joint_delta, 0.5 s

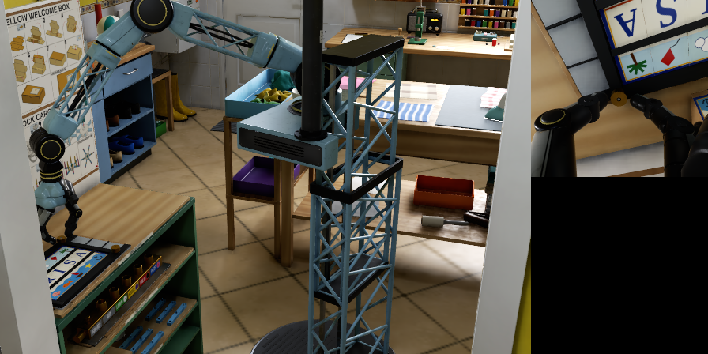R joints -43 62 15 81 -21 39 -20, 539 610 55, 1 0 -100, 7 100 0, 31, tips 0 -29 176, 30 125 157, 0 26 178, -30 123 159. Torso joints 687. Base. Camera -979 1643 978, 55 -74 -40, -80 -59 -1

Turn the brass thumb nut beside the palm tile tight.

R573524619503342533039501t500500500i500500500m500500500r500504497 B500500500
